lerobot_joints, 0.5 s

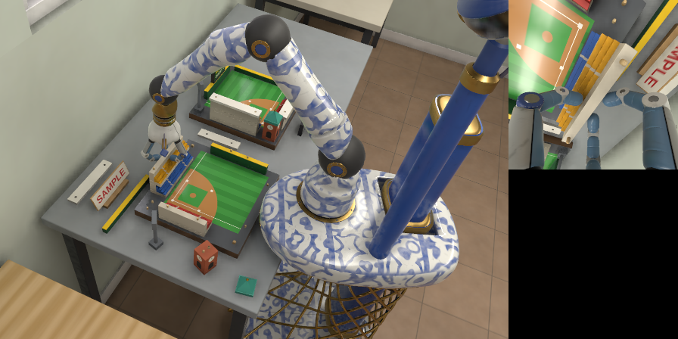R joints 19 36 2 103 -3 39 7, 508 -152 918, 2 -3 -100, 92 -39 3, 32, tips 0 -25 132, 20 12 132, -20 12 132. Torso joints 579. Base. Camera 358 778 1934, -8 -66 -74, -99 -1 12
{"j1.pos": 19.3, "j2.pos": 35.8, "j3.pos": 1.6, "j4.pos": 103.5, "j5.pos": -3.3, "j6.pos": 39.0, "j7.pos": 7.5, "grip.pos": 22, "thumb_x.pos": 0.0, "thumb_y.pos": -25.1, "thumb_z.pos": 132.2, "index_x.pos": 20.0, "index_y.pos": 11.8, "index_z.pos": 131.9, "middle_x.pos": -20.2, "middle_y.pos": 11.9, "middle_z.pos": 132.2, "t1.pos": 578.6, "forward.pos": 0.0, "left.pos": 0.0, "turn_left.pos": 0.0}

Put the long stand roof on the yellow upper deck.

{"j1.pos": 17.0, "j2.pos": 34.2, "j3.pos": 2.5, "j4.pos": 93.1, "j5.pos": -3.4, "j6.pos": 51.0, "j7.pos": 7.5, "grip.pos": 53, "thumb_x.pos": 0.0, "thumb_y.pos": -49.1, "thumb_z.pos": 146.5, "index_x.pos": 41.1, "index_y.pos": 23.4, "index_z.pos": 145.9, "middle_x.pos": -43.2, "middle_y.pos": 24.6, "middle_z.pos": 146.5, "t1.pos": 578.5, "forward.pos": 0.2, "left.pos": 0.0, "turn_left.pos": 0.0}
